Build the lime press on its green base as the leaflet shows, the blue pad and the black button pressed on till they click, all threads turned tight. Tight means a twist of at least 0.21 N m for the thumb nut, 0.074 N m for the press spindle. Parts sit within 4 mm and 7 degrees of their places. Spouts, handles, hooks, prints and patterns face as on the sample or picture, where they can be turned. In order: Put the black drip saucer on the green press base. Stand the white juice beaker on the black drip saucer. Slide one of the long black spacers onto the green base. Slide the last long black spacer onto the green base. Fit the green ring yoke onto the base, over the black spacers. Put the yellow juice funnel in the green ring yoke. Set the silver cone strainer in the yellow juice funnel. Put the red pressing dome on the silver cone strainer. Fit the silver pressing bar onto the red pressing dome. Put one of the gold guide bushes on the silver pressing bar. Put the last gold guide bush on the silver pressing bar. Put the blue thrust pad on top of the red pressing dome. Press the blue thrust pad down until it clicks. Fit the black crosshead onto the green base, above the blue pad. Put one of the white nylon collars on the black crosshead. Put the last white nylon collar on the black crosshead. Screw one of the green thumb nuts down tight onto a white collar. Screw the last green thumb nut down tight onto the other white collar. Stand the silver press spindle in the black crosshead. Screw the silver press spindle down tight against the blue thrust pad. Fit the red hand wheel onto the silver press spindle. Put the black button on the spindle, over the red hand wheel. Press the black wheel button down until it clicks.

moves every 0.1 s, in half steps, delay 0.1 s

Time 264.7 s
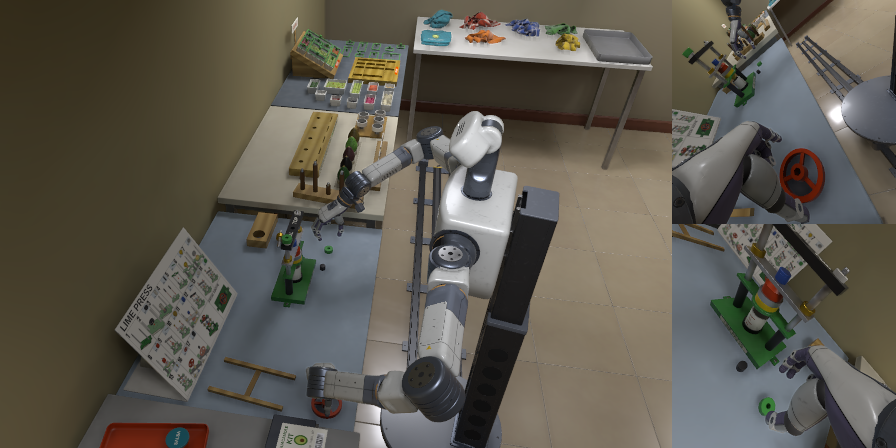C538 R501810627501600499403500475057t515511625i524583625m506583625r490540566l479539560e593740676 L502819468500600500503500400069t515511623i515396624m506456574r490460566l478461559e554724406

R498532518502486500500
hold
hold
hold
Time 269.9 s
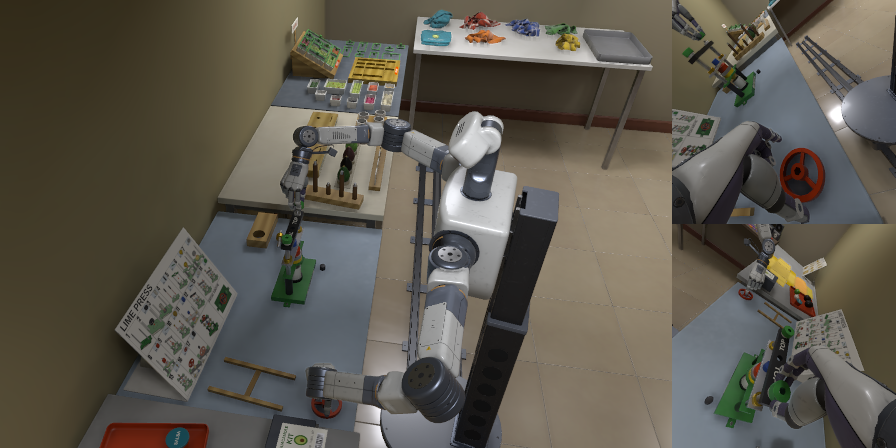C538 R475763610501600500468500405024t515525625i524564625m506565625r489543556l478542551e557724660 L502819468500600500503500400069t515511623i515396624m506456574r490460566l478461559e554724406

R500500502500500502500
hold
hold
R498506498
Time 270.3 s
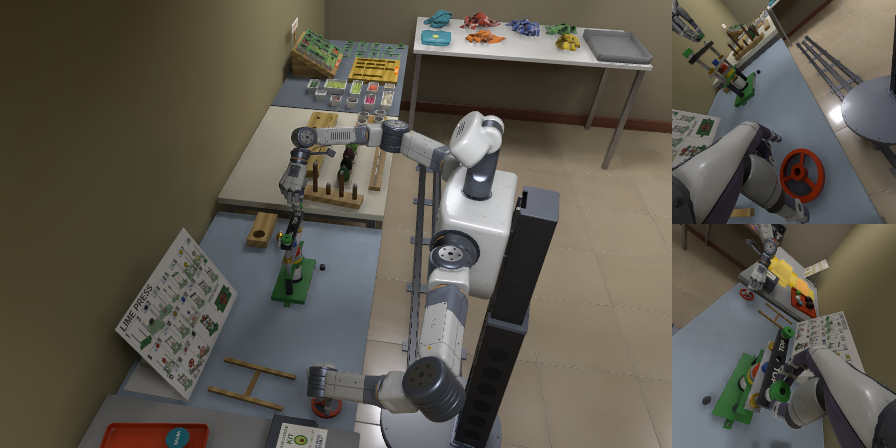C538 R475763610500600500469500405024t515525625i524564625m506565625r489543556l478542551e556724659 L502818468500600500503500400069t515511623i515396624m506456574r490460566l478461559e554724406

R498512498498500502500
R498516498
R500514500
hold
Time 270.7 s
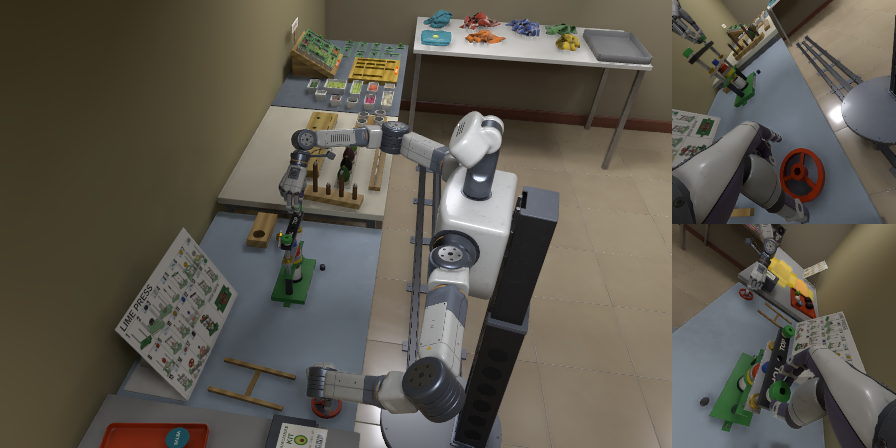C538 R474765610499600499469499405024t515525625i524564625m506565625r489543556l478542551e556725659 L502819468500600500503500400069t515511623i515396624m506456574r490460566l478461559e554724406

R500502500
hold
Rt500518496m500490496
R500502500500506500500
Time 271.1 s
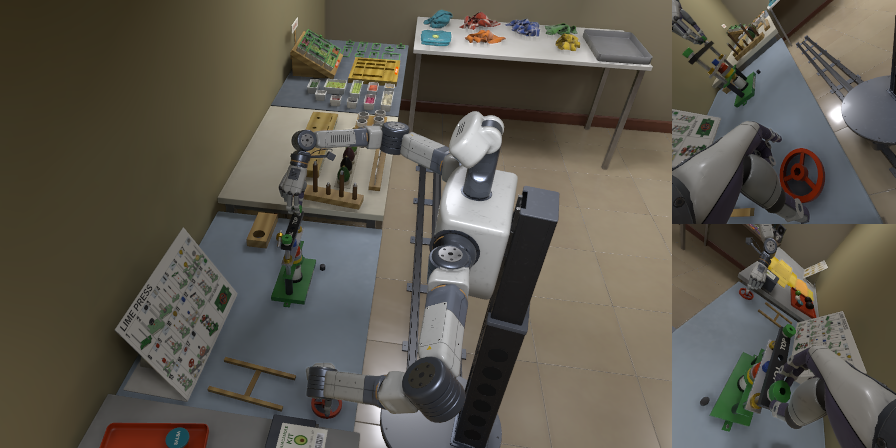C538 R474765610499600499469499405024t515525625i524564625m506565625r489543556l478542551e556726659 L502819468500600500503500400069t515511623i515396624m506456574r490460566l478461559e554724406

R500502500500540500500
R498504500500578500500e548478538
R500502500500594502500
R500502500500590502500
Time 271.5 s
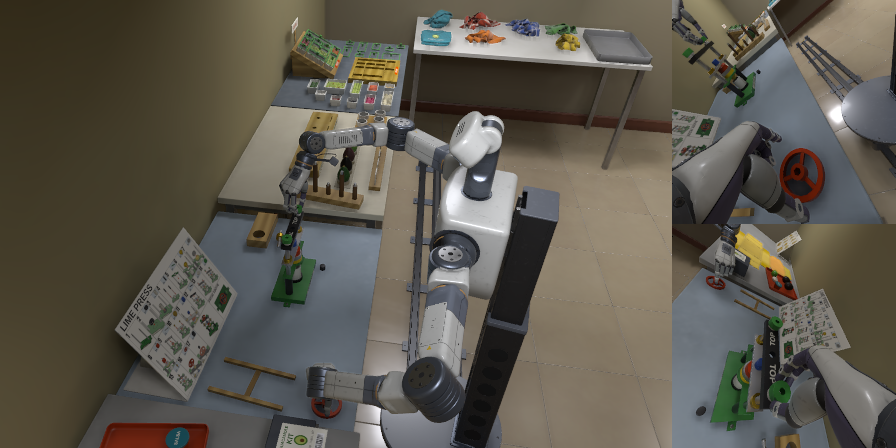C538 R474765610499600500437499422024t514525625i524564625m506565625r489543556l478542551e560724663 L502818468500600500503500400069t515511623i515396624m506456574r490460566l478461559e554724406

R498504500500588500500
R498504500500586500500e504490502
R500504500500586500500e489524495
R498500500500566502500e485538490 Le504502500
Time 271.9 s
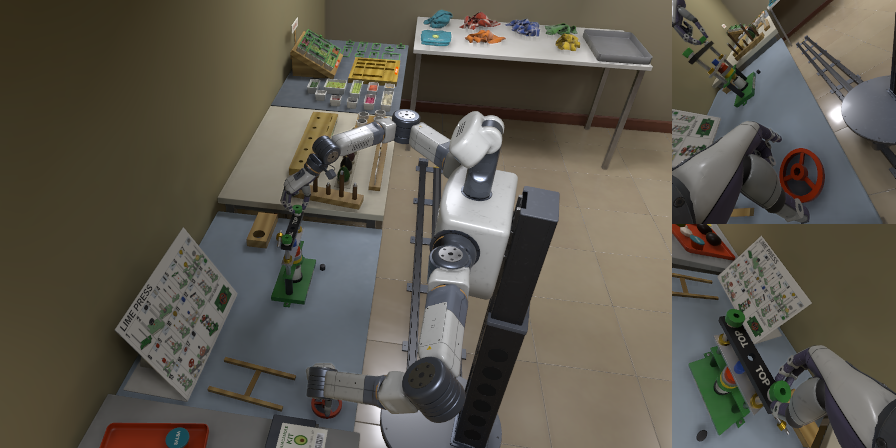C538 R474765610499600501406499466024t513525625i524564625m506565625r489543556l478542551e565718666 L502819468500600500503500400069t515511623i515396624m506456574r490460566l478461559e554724406

R500494500500532502500t504517495
R500492500e496510498
Re498508498 Le500496498
R500494500500500500500
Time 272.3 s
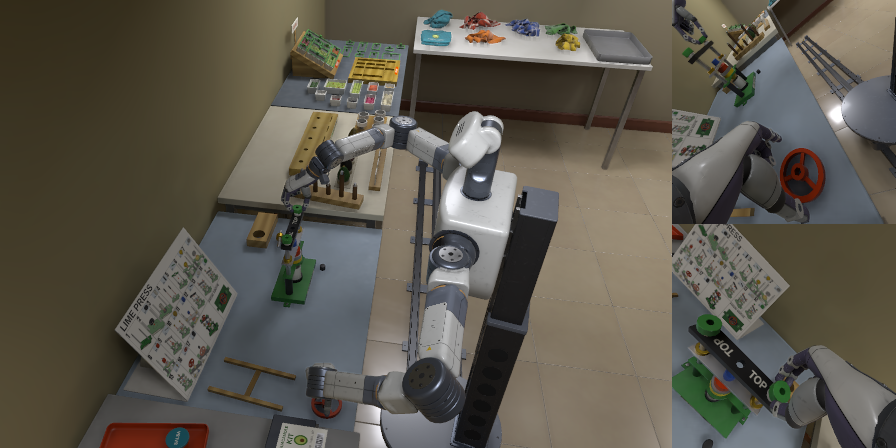C538 R474765610498600501400498495024t514525625i524564625m506565625r489543556l478542551e563723665 L502819468500600500503500400069t515511623i515396624m506456574r490460566l478461559e554724406

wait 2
Rt501508498i499497499m500495498
R500498498t500499500i500501500m500501500
R490500487500496500500t500498500i500503500m500503500
R471502470498490498500t500496500i500504500m500505500
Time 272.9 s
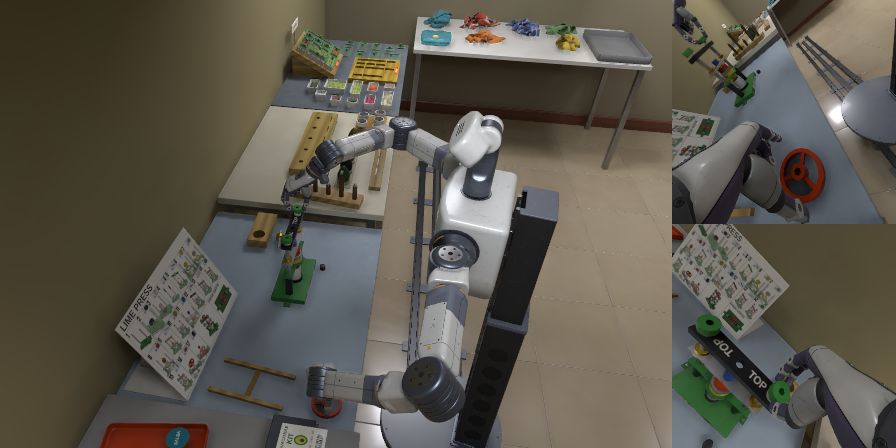C538 R474765610498600501400498495026t515524625i524565625m506565625r489543556l478542551e563724665 L502819468500600500503500400069t515511623i515396624m506456574r490460566l478461559e554724406

R456504466499486496500t501492499i500512500m500511500r500498502l500499502
R448504477500486498500t501495499i500511500m500510500r500499504l500499503
R452504500500486500500r500498507l501498506
R465504524500486500500t498503499l501499504
